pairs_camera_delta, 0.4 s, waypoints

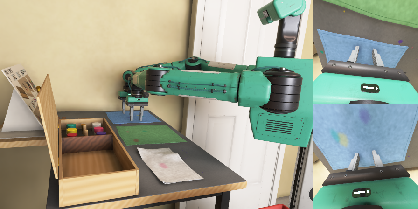R -171 41 1450, -6 98 20, -93 2 -36, 41. L -109 75 1298, -7 98 20, -93 1 -37, 41. Base. Camera 351, 6 -98 -20

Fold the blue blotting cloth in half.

R: position x=+0 y=+4 z=+0 rotation rx=+0.0 ry=+0.0 rz=+0.1 grip=-3 | L: position x=+0 y=+4 z=+2 grip=-3 | base forward=+0 left=+0 turn_left=+0.0
